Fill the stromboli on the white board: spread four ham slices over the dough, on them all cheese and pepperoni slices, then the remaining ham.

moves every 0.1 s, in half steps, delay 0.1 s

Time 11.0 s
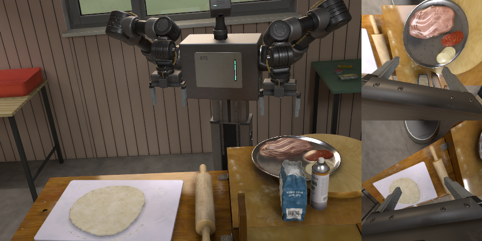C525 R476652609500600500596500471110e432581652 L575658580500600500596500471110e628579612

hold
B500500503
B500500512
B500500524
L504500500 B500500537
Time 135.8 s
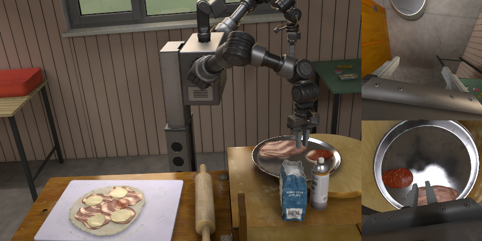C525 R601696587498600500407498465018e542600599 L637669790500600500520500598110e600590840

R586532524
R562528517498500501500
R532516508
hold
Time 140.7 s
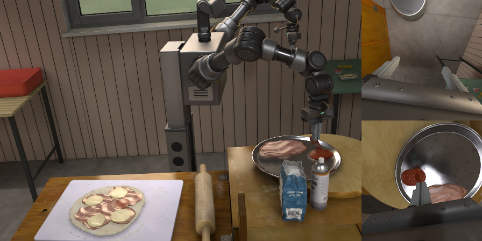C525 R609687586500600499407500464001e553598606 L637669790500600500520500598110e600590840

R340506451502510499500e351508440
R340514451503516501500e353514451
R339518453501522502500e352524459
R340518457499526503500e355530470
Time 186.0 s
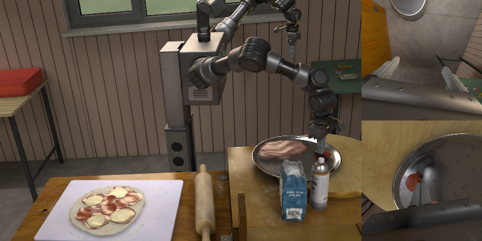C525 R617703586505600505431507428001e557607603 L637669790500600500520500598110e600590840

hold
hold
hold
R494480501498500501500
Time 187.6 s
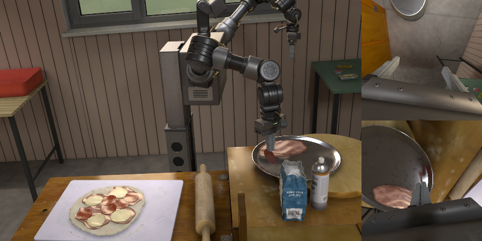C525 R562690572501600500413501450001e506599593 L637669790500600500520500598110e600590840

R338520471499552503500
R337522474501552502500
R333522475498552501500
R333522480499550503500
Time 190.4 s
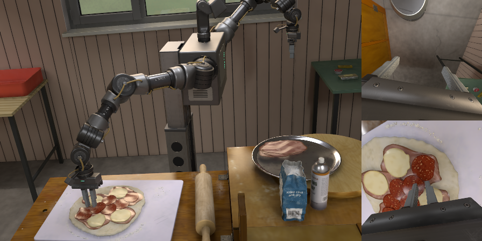C525 R392735569504598483403508524019e428637627 L637669790500600500520500598110e600590840

hold
hold
hold
hold
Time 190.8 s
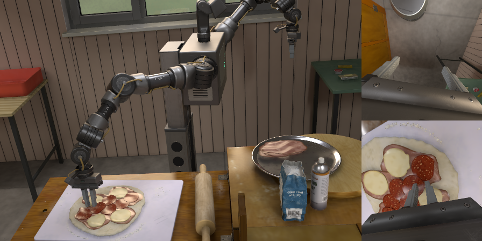C525 R392735569503598483403508524019e428637627 L637669790500600500520500598110e600590840

R507482501507500501503
R519460498515500500508
R549432492527500502500
R580414488538500501500
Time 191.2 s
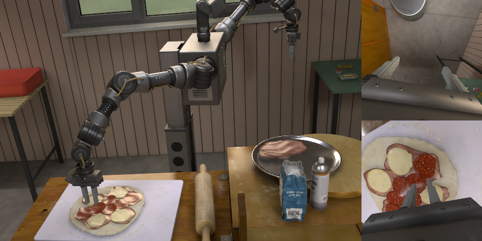C525 R394730569503599489403506525027e429634625 L637669790500600500520500598110e600590840

R619414484540496503500
R647426483537492500500
R662438483525484498500
R668442485516478497500e563430473
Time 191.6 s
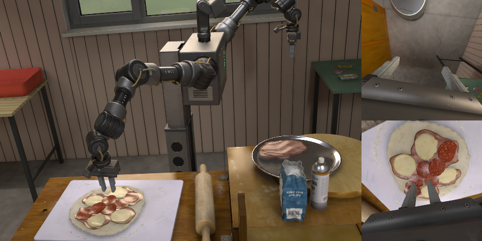C525 R417715565502599512402499522027e443620612 L637669790500600500520500598110e600590840

R669444489507470497500e551430492
R673446492503462497500e549434497
R671450499501456497500e549438499
R675454504501452497500e550448496
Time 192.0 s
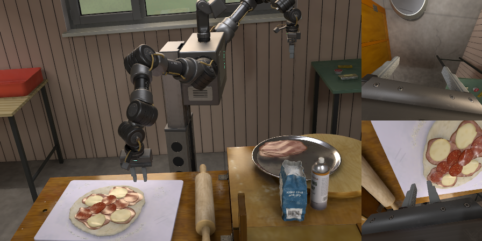C525 R449704563499598517400499501027e454606609 L637669790500600500520500598110e600590840

R674460511500450496500
R675464517498448494500
R672470527492446492500
R673474535485446491500
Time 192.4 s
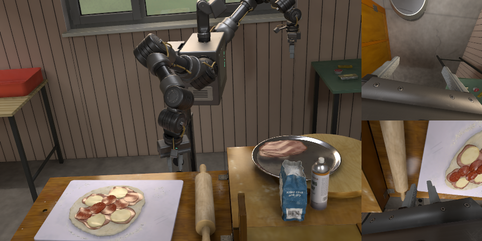C525 R481697566495599516405500469027e464597607 L637669790500600500520500598110e600590840

R675480543482448488500
R674484548481452486500
R673492555485456489500
R668496559491460493500
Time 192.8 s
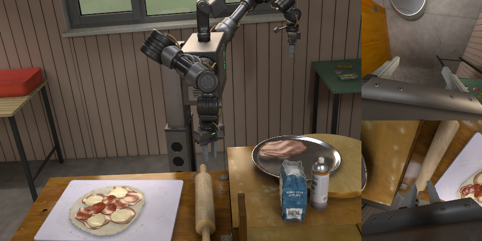C525 R514693574498600503421500439027e471593606 L637669790500600500520500598110e600590840

R667502566496468495500
R664506569498474496500
R654512571501484497500
R639516567501492497500
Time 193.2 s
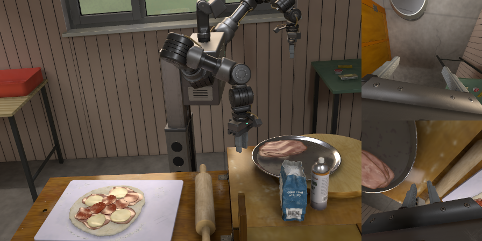C525 R545694587499600500435499424027e488595598 L637669790500600500520500598110e600590840

R620526558
R604536549
R578538536501500497500
R556530524
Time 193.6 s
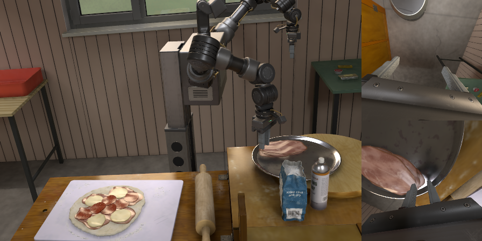C525 R566700597499600500436499423027e511598593 L637669790500600500520500598110e600590840

R530518513
R511506506501500497500
hold
hold
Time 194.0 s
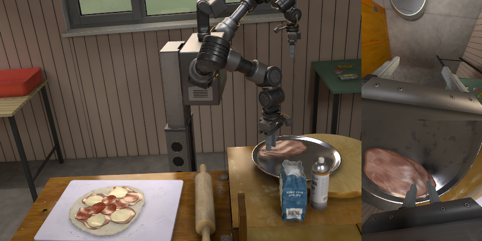C525 R572703600500600501436500423027e520599593 L637669790500600500520500598110e600590840

hold
R503502497499498498500
R505502496499496498500
R506504493500492500500
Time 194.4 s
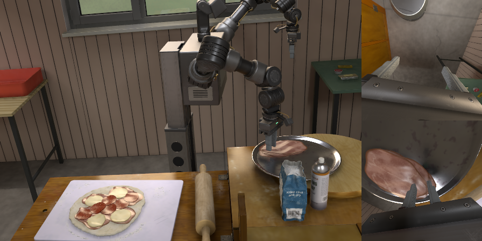C525 R572703599501600501437501422027e519599593 L637669790500600500520500598110e600590840

R506506493500492500500
R508508492500490500500
R508508492499490498500
R506508493
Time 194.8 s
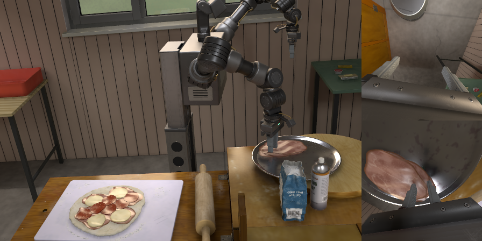C525 R573704598501600501441501419027e521600593 L637669790500600500520500598110e600590840

R503508497500496500500
R502510499500498500500
R500512500
R500514500
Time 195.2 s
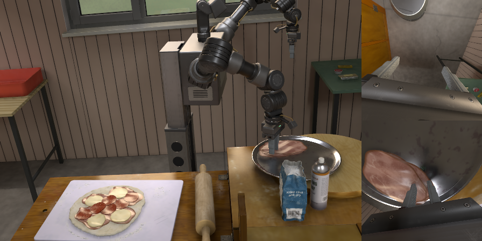C525 R574706597501600501444501417027e522601592 L637669790500600500520500598110e600590840

R500512500
R500512500
R500500500
hold
